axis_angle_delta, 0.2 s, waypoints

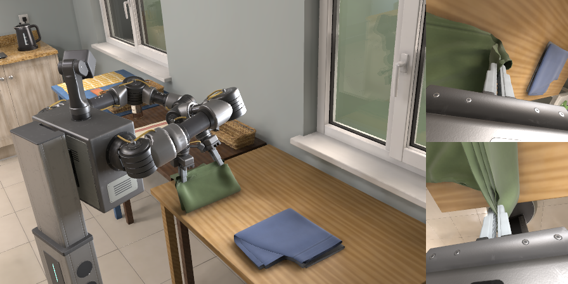R 398 -76 900, 2 8 -100, -20 -98 -9, 5. L 584 -110 901, 11 -49 -87, -18 -87 47, 4. Base. Camera -685 -1332 1836, 64 63 -43, 67 -74 -8

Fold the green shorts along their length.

right position: -0.4 -1.6 0.0; rotation: 0.01 0.00 -1.00 2.5; gripper: 0.0
left position: -0.5 -2.4 0.0; rotation: -0.09 -0.06 0.99 1.5; gripper: 0.0
base: 0.0 0.0 1.7
